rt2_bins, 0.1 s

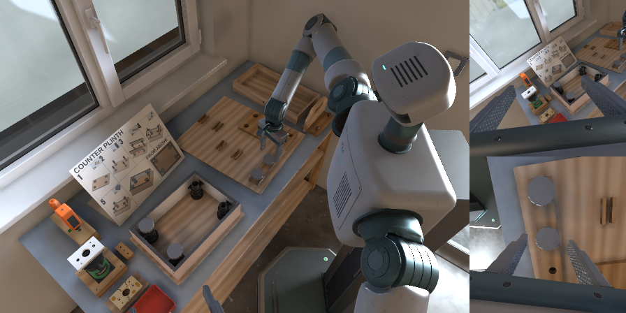R 262 -426 90, 0 1 -100, 66 -75 0, 78. L 505 321 546, 44 -80 -41, -90 -38 -21, 128. Base. Camera 383 482 1205, 2 -62 -78, -100 -4 0

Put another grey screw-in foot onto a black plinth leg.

0 128 128 128 128 128 128 99 128 128 128 128 128 128 0 128 128 128
